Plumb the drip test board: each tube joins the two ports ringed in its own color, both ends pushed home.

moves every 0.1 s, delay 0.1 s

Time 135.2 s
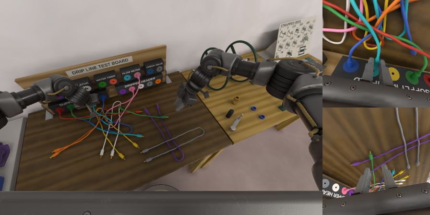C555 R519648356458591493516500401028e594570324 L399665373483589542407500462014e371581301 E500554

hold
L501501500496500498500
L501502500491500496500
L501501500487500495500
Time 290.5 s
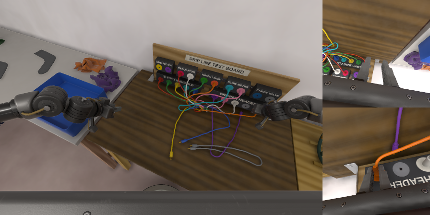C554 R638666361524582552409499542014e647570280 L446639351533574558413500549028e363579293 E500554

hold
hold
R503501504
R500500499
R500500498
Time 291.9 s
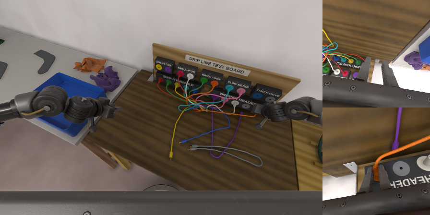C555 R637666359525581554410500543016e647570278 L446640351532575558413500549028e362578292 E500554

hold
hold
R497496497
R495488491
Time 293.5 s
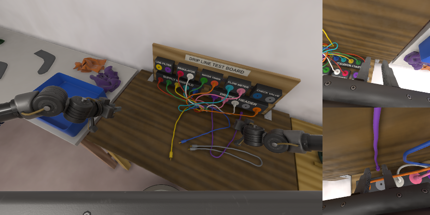C555 R616675351532566568409500542028e641584278 L446640351532575558413500549028e362578292 E500554

R506502512
R503501505
hold
hold
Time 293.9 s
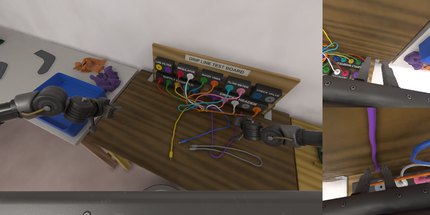C555 R618676355531566568409500542028e641585280 L446640351532575558413500549028e362578292 E500554

hold
R503500506500501500500
R506501513500503500500
R509502520500504500500e493502510
R511504523500504500500e491503512
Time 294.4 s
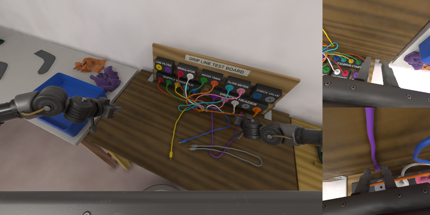C555 R619676358533566568410500544028e639586282 L446640351532575558413500549028e362579292 E500554

R510506519500503500500e491504511
R507507513
R504505507501502500500
hold
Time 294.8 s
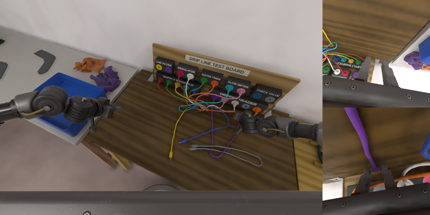C555 R622679364535566567411500546028e637587285 L446639351532575558413500549028e362578292 E500554

R502501503
R502500503500501500472
hold
hold
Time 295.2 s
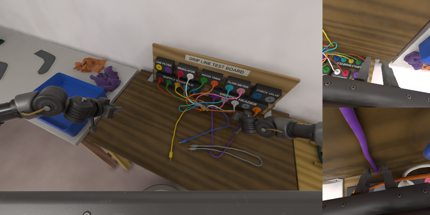C555 R622679364535565567412500547022e637587285 L446640351532575558413500549028e362579292 E500554

hold
hold
hold
R498498492
R492494482
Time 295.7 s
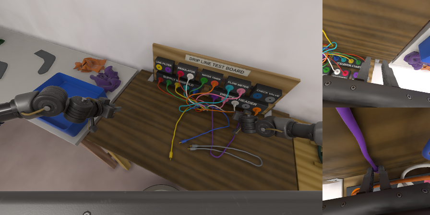C555 R622679364535565567412500547014e636587285 L446640351532575558413500549028e362578292 E500554

R485488468
R479482460500499500500e514489486
R474475457499497501500e515484487
R474469462498494501500
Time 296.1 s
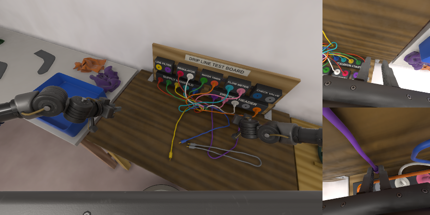C555 R617675354535565567412500547014e640585280 L446640351532575558413500549028e362578292 E500554

R476464472496489502500
R478463481494484502500
R482462489494482502500
R485461492494481502500
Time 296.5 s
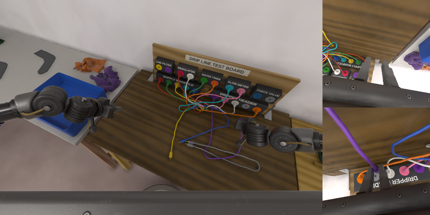C555 R607660342523570568405500532014e648574272 L446640351532575558413500549028e362578292 E500554

R489459494495481501500
R491457495496481501500
R494454497498481500500
R497454498499481500500
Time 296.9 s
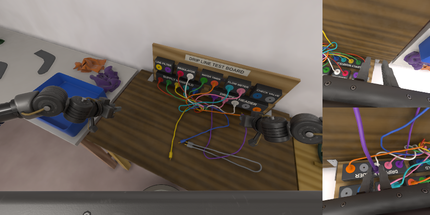C555 R602644340505574567400500507014e654563263 L446640351532575558413500549028e362578292 E500554

R499459499499483500500
R499466500500486501500
R499476500500490501500
R500484500500494500500
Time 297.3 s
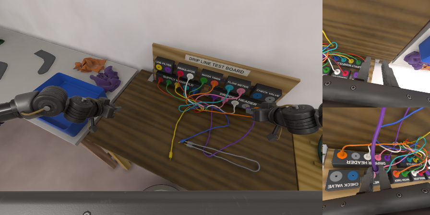C555 R602631340492574566401500488014e656557257 L446639351532575558413500549028e362578292 E500554

R500492500500497500500
hold
hold
hold
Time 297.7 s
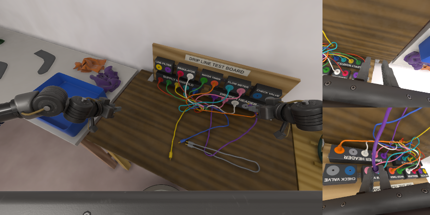C555 R602626340488574566402500482014e657555254 L446640351532575558413500549028e362578292 E500554

hold
hold
R499500501
hold
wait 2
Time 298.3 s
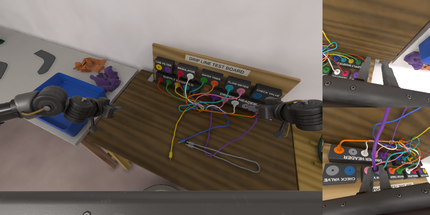C555 R601627340488574566402500482014e657556255 L446640351532575558413500549028e362578292 E500554

B501500501
B501500511
B500500529
R499500501 L498500500 B499500548
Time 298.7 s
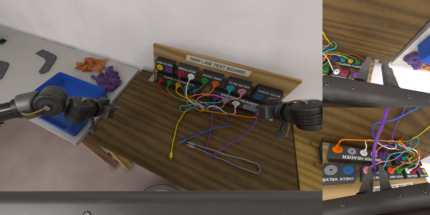C555 R601627340488574566402500482014e657555253 L446639351532575558413500549028e362578293 E500554

R497499501 B500500558
L497500499 B500500556
B500500546
B500500527
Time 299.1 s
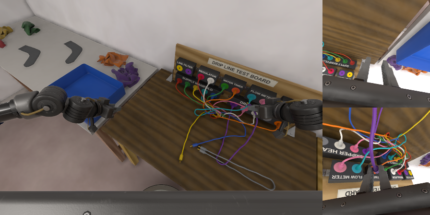C555 R601626340488574566402500482014e658556252 L446640351532575558413500549028e364578294 E500554

R503500498500499500500
R504500498 L503499500
R502500499500500500500
hold
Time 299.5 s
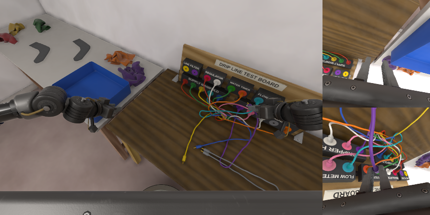C555 R601627340488574566402500482014e656555255 L446639351532575558413500549028e361578292 E500554

hold
hold
hold
hold
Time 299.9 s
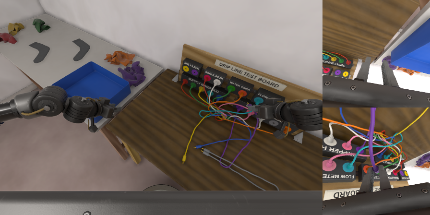C555 R601626340488574566402500482014e657556255 L446640351532575558413500549028e362578292 E500554

R493500508
R483500517501501500500
R470500530502502500500
R462500538502503500500
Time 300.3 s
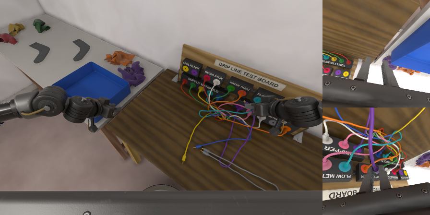C555 R596627346489573567401500483014e654557264 L446639351532575558413500549028e362578292 E500554

R457499544502503500500
R457499545502504500500
R458499543503505500500e463504561
R458500542503507500500e458503560
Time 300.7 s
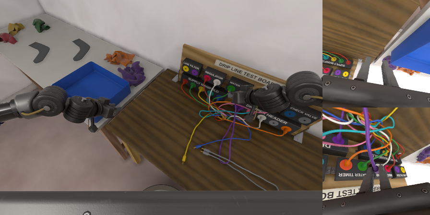C555 R582627360491572569401500487014e646560282 L446640351532575558413500549028e362578292 E500554

R459501542503510500500e450502559
R460501542502514500500
R462502539502518500500
R465502536502520499500
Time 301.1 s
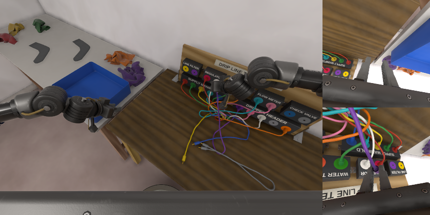C555 R566627377501569572400500502014e628561305 L446640351532575558413500549028e362578292 E500554

R467502534502521499500
R468502533502521499500
R469502533503522499500e422514528
R470504533502521499500e423521518
